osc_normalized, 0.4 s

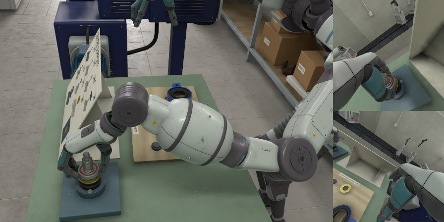R 693 -85 1198, 0 0 -100, 100 0 0, 119, tips 21 -14 152, 30 130 154, 6 130 155. L 932 433 999, 1 2 -100, -100 -2 -1, 47, tips 21 -22 153, 30 -90 155, 5 -89 154. Base. Camera 842 1037 1658, -15 -78 -61, -99 14 5

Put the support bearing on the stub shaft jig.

[0.000, 0.000, 0.000, 0.000, 0.000, 0.000, -1.00, 0.000, 0.000, 0.000, 0.000, 0.000, 0.000, 0.000, 0.000, 0.000, 0.001, 0.002, -0.040, 0.000, 0.000, 0.000, 0.19, -0.009, 0.092, 0.012, 0.003, -0.074, 0.013, -0.002, -0.033, 0.006, 0.000, 0.000, 0.000]
